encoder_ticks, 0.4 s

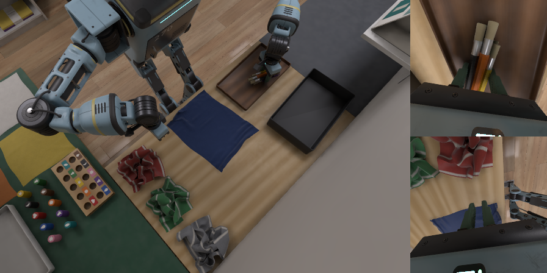R joints 105 75 -83 131 -94 90 -34, 371 -331 132, 1 -1 -100, -100 0 -1, 16. L joints 99 50 -94 109 76 -78 -51, 455 237 19, -1 -1 -100, -93 37 0, 44. Torso joints 426. Base. Camera 721 -421 1004, -23 23 -94, 70 71 0
3239,2903,1103,3539,974,3070,1659,16,3178,2616,978,3290,2913,1158,1470,44,426,0,0,2048

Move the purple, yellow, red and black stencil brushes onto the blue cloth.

3238,2903,1103,3539,974,3070,1659,16,3190,2620,988,3303,2926,1141,1474,41,426,0,0,2048
